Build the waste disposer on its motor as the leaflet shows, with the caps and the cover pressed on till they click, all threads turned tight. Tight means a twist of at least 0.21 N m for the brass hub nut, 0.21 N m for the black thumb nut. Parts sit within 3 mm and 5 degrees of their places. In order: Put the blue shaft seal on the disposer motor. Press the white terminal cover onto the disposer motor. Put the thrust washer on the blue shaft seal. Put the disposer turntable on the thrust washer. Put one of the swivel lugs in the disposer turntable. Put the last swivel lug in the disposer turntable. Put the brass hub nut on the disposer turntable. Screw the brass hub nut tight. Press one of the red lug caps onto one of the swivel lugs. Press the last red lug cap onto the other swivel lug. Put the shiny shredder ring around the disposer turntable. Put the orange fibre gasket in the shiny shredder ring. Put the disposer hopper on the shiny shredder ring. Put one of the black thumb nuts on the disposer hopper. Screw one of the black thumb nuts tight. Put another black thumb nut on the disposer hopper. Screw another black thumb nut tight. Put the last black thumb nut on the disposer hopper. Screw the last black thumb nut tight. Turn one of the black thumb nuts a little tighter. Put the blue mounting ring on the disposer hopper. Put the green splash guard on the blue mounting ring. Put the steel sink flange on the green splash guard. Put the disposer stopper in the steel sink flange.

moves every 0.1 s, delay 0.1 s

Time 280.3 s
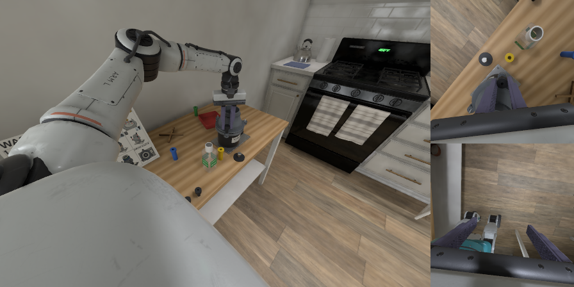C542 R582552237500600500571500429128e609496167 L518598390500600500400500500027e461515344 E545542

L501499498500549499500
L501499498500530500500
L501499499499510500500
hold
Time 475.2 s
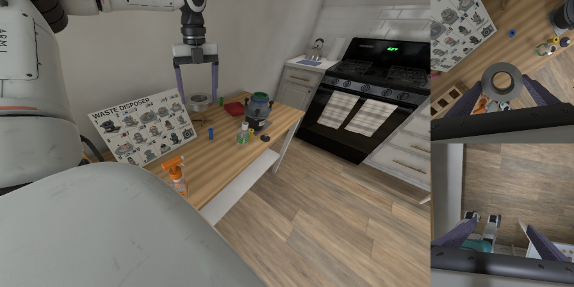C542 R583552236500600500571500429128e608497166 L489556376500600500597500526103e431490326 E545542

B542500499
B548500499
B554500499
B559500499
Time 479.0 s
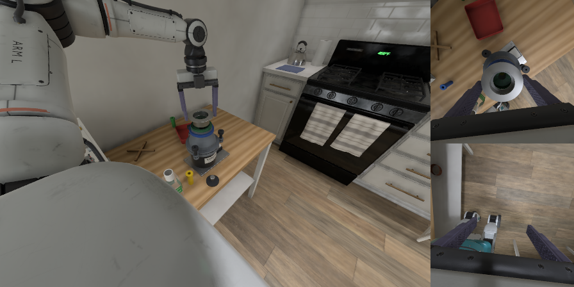C542 R582552236500600500571500429128e609497167 L490574376501600501597499526103e430496330 E545542

L500502500
L500503500
L500503499
L499504499
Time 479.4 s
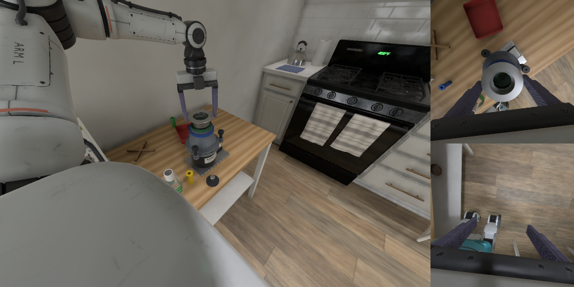C542 R582552236500600500571500429128e609497167 L490575376502600500597498526103e430497330 E545542

L499504500
L500503500
hold
L500500500
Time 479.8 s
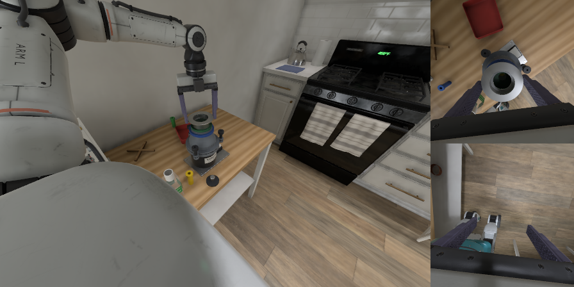C542 R582552236500600500571500429128e609497167 L489577376502600500597498526103e429497331 E545542

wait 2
L500502500
L500504500
L500506500
L500508500
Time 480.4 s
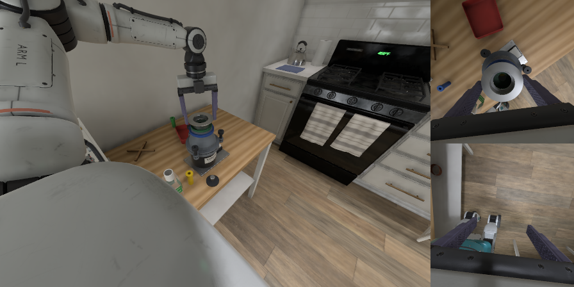C542 R582552236500600500571500429128e609497167 L489578376502600500597498526103e429498331 E545542

L500506500
L500503500
hold
hold
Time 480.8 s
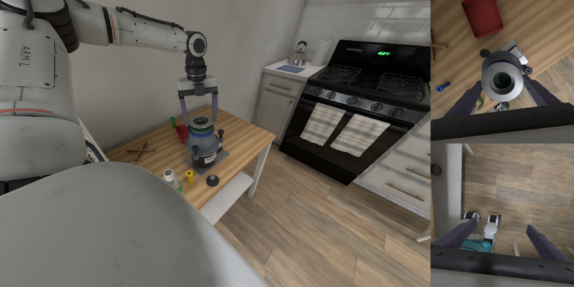C542 R582552236500600500571500429128e609497167 L489580376501600500597499526103e430498332 E545542

L500503500500500499510
L500503500500500499509
hold
hold
hold
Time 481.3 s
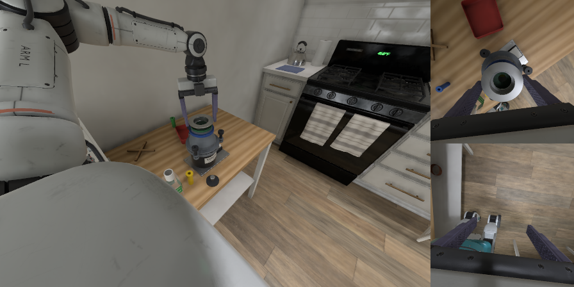C542 R582552236500600500571500429128e609497167 L489580376501600500597499526107e430498332 E545542

hold
L500497500
L500493500
L501486499
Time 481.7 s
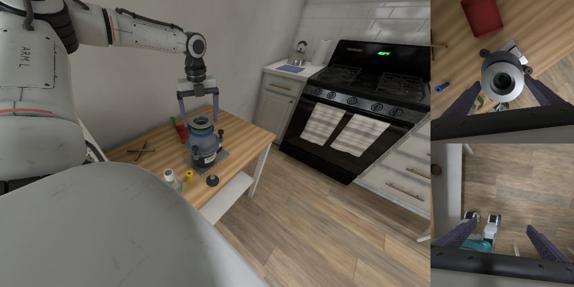C542 R582552236500600500571500429128e609497167 L489581376502600500597498526112e429498331 E545542

L501476497500499500500
L503475490500496500500
L507482481500491500500
L510492473500487501500
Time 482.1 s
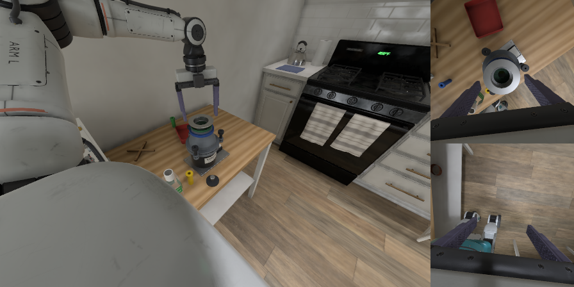C542 R582552236500600500571500429128e609497167 L490572374502600500596498528112e429496329 E545542

L512499467499484501500
L513502464499483501500
L513503464500483500500
L513504465500484500500
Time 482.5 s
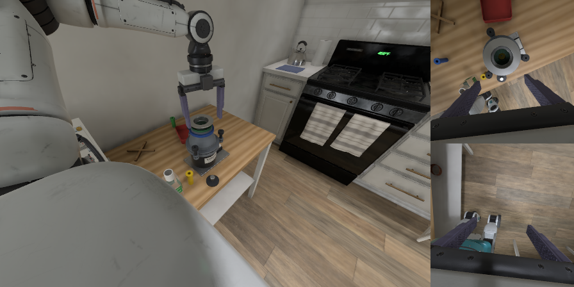C542 R582552236500600500571500429128e609497167 L495570360501600500587499550112e429490325 E545542

L512507466499485500500
L510515473499488500500
L506528483499492500500
L503539492499496500500
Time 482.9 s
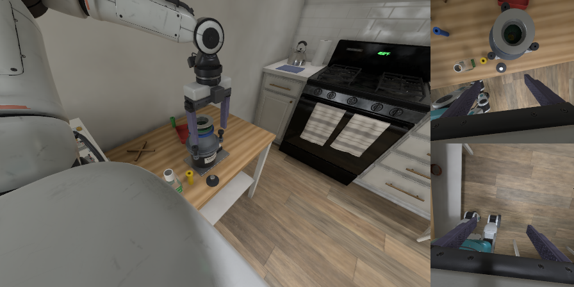C542 R582552236500600500571500429128e609497167 L500574346500600501574499568112e432485323 E545542

L501545498
L500541500
L500529500
L500516500
